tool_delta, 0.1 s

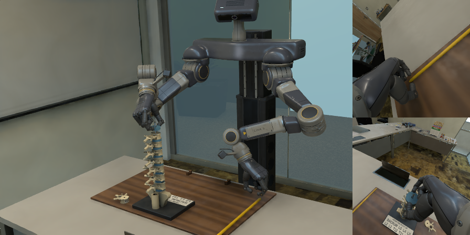R -97 461 1516, 37 91 -21, -50 0 -87, 19, tips 17 23 106, 17 68 107, 6 45 63, -10 43 56, -22 42 51. L 257 747 1541, 0 100 -1, -71 0 70, 11, tips 17 -29 106, 18 -66 108, 6 -43 74, -10 -40 66, -22 -39 60. Base. Camera 780, -2 27 96, 100 6 0

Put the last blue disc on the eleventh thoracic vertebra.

R494499512500500500499t500500500m500500501r500499500l500500500 L500500500500500500499t500500500i499500499m500500500r500500499l500500500 B500500500
